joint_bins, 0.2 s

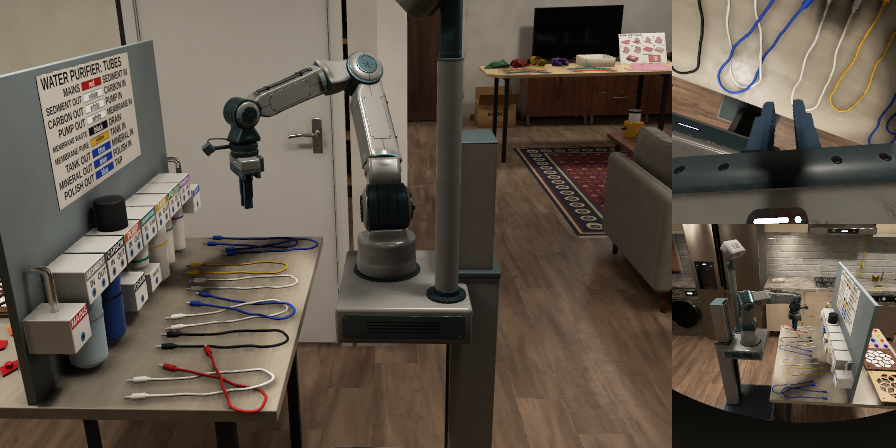R joints 83 43 107 124 -43 75 13, 407 -32 261, 3 0 -100, 48 -88 1, 18. Torso joints 555. Base. Camera 22 1564 768, 10 -94 -33, -100 -9 -4

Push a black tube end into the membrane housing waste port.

103 122 114 142 127 122 129 41 128 128 128 128
